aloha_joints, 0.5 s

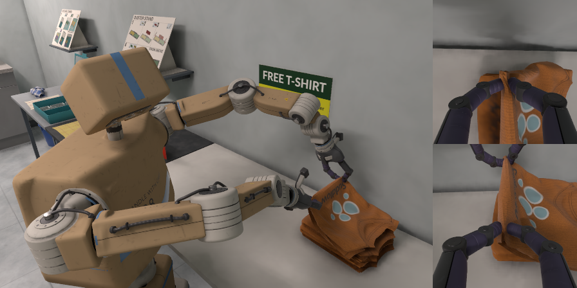R joints 99 -12 -113 66 -19 -12 -147, 531 193 956, 50 68 -54, 77 -63 -9, 2, tips 0 -10 144, 0 9 144. L joints 111 16 -122 52 -63 7 -88, 636 324 958, 45 16 -88, 74 -61 27, 1, tips 0 10 144, 0 -7 144. Torso joints 451. Base. Camera 419 -692 1579, -18 88 -44, 98 17 -5
[1.932, 0.283, -2.137, 0.901, -1.100, 0.123, -1.528, 0.01, 0.000, 0.010, 0.144, 0.000, -0.007, 0.144, 1.719, -0.209, -1.976, 1.145, -0.326, -0.205, -2.560, 0.02, 0.000, -0.010, 0.144, 0.000, 0.009, 0.144, 0.451, 0.000, 0.000, 0.000]

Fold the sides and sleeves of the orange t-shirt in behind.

[2.009, 0.292, -2.070, 0.907, -1.081, 0.122, -1.495, 0.00, 0.000, -0.014, 0.131, 0.000, 0.026, 0.122, 1.885, -0.171, -1.957, 1.193, -0.433, -0.172, -2.565, 0.00, 0.000, 0.014, 0.130, 0.000, -0.024, 0.123, 0.451, 0.000, 0.000, 0.000]
